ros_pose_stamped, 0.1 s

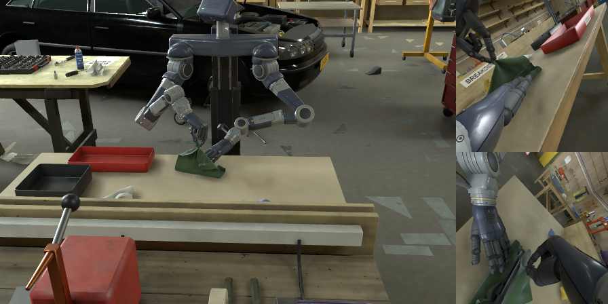R 480 -81 952, 20 -5 -98, 24 97 0, 0, tips 15 40 123, 16 54 124, 7 45 63, -11 43 56, -22 42 51. L 383 -35 796, 22 -26 -94, -73 60 -34, 30, tips 55 -104 75, 27 -143 97, 4 -154 101, -18 -145 98, -39 -123 85. Base. Camera 2239 151 1744, -90 -5 -43, -6 100 -1
right_pose: {position: {x: 0.4796, y: -0.0806, z: 0.9516}, orientation: {x: 0.119, y: 0.987, z: -0.012, w: 0.103}}
right_gripper: {position: 0.0000}
right_thumb: {thumb_x: 0.0152, thumb_y: 0.0404, thumb_z: 0.1228}
right_index: {index_x: 0.0164, index_y: 0.0544, index_z: 0.1242}
right_middle: {middle_x: 0.0069, middle_y: 0.0451, middle_z: 0.0630}
right_ring: {ring_x: -0.0106, ring_y: 0.0432, ring_z: 0.0557}
right_little: {little_x: -0.0222, little_y: 0.0417, little_z: 0.0507}
left_pose: {position: {x: 0.3832, y: -0.0353, z: 0.7956}, orientation: {x: -0.417, y: 0.892, z: -0.168, w: 0.043}}
left_gripper: {position: 0.0299}
left_thumb: {thumb_x: 0.0554, thumb_y: -0.1037, thumb_z: 0.0748}
left_index: {index_x: 0.0266, index_y: -0.1435, index_z: 0.0966}
left_middle: {middle_x: 0.0045, middle_y: -0.1539, middle_z: 0.1014}
left_ring: {ring_x: -0.0180, ring_y: -0.1447, ring_z: 0.0977}
left_little: {little_x: -0.0394, little_y: -0.1232, little_z: 0.0850}
base: {forward: 0.0000, left: 0.0000, turn_left: 0.000}

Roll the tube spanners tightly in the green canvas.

right_pose: {position: {x: 0.4795, y: -0.0805, z: 0.9517}, orientation: {x: 0.119, y: 0.987, z: -0.012, w: 0.103}}
right_thumb: {thumb_x: 0.0185, thumb_y: 0.0640, thumb_z: 0.1119}
right_index: {index_x: 0.0213, index_y: 0.0310, index_z: 0.1121}
right_middle: {middle_x: 0.0068, middle_y: 0.0444, middle_z: 0.0636}
right_ring: {ring_x: -0.0108, ring_y: 0.0434, ring_z: 0.0554}
right_little: {little_x: -0.0218, little_y: 0.0417, little_z: 0.0507}
left_pose: {position: {x: 0.3829, y: -0.0354, z: 0.7942}, orientation: {x: -0.420, y: 0.890, z: -0.170, w: 0.049}}
left_gripper: {position: 0.0304}
left_thumb: {thumb_x: 0.0552, thumb_y: -0.1038, thumb_z: 0.0748}
left_middle: {middle_x: 0.0046, middle_y: -0.1538, middle_z: 0.1015}
left_ring: {ring_x: -0.0181, ring_y: -0.1447, ring_z: 0.0978}
left_little: {little_x: -0.0394, little_y: -0.1233, little_z: 0.0849}
base: {forward: -0.0001, left: 0.0000, turn_left: 0.000}
